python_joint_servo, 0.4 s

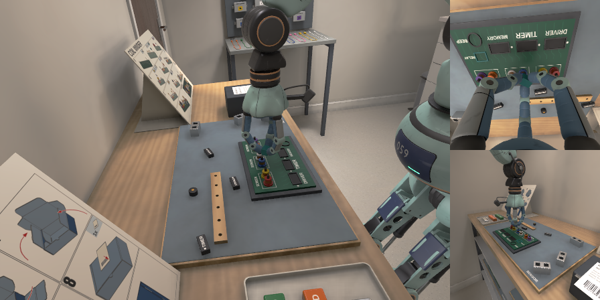R joints -6 26 107 -1 40 -50, 466 51 81, 1 1 -100, 56 83 1, 12, tips 0 -13 146, 13 7 146, -12 7 146. Torso joints 289. Base. Camera 567 591 417, -1 -85 -52, -99 7 -9
arm.servo_j([-0.103, 0.452, 1.861, -0.010, 0.702, -0.867])
arm.gripper.move(0.012)
arm.move_thumb(0.000, -0.013, 0.146)
arm.move_index(0.013, 0.007, 0.146)
arm.move_middle(-0.012, 0.007, 0.146)
torso.move(0.289)
base.move(0.000, 0.000, 0.000)

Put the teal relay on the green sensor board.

arm.servo_j([0.065, 0.409, 1.979, 0.010, 0.635, -1.547])
arm.gripper.move(0.000)
arm.move_thumb(0.000, 0.001, 0.139)
arm.move_index(-0.006, -0.003, 0.133)
arm.move_middle(0.007, -0.004, 0.134)
